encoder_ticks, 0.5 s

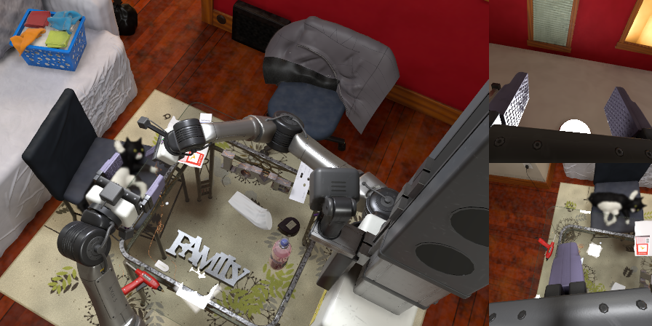R joints 82 24 -59 85 -124 83 33, 684 -92 1350, 60 22 -77, 34 -94 0, 0. L joints 88 23 -29 77 -59 70 -27, 555 98 1658, 0 -100 0, 100 0 0, 94. Torso joints 522. Base. Camera 191 420 2482, 19 -47 -86, -88 -46 6
2976,2316,1376,3017,637,2994,2421,0,3044,2313,1720,2928,1377,2841,1742,94,522,0,0,2048

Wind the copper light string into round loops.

2973,2317,1375,3019,636,2992,2422,0,3040,2314,1720,2932,1377,2840,1741,94,564,0,0,2048
